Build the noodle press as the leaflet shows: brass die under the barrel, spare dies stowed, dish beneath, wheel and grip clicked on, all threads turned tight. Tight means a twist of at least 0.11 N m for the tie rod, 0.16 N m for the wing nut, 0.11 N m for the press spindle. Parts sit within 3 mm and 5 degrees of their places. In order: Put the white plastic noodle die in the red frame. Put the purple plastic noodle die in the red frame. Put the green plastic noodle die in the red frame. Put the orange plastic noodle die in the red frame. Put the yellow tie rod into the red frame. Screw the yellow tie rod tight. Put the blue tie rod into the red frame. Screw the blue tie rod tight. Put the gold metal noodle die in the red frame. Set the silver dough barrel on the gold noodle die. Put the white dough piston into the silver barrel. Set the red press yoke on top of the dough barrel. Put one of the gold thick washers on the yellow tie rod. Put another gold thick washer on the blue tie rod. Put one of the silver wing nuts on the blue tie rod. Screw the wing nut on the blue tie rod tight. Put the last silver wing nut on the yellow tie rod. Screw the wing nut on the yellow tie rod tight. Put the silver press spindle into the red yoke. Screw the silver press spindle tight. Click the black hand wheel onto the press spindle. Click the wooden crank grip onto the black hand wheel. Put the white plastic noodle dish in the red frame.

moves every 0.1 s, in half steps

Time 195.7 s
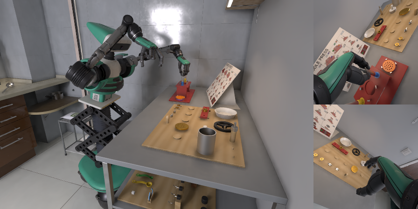C520 R493528476505600498595495471079t515500624i524593626m507594625r490540566l479539560e419535439 L551563593500600501439499580007t515465624i523443625m505444624r490459557l478459552e478531670

L498500499500614500500r500499499l500499499
L498500499499616502500
L498498499499602502500
L498498499498580499500
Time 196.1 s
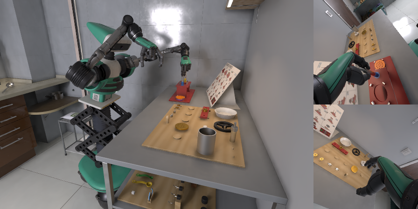C520 R493528476505600498595495471079t515500624i524593626m507594625r490540566l479539560e419535439 L551563592500600500510500600007t515466624i523443625m505445624r490458556l478458551e487532661

L497498500498548499500
L497498500
Lt500483494i499509497m500506498r500499499
Lt500486495i499507497m500504498
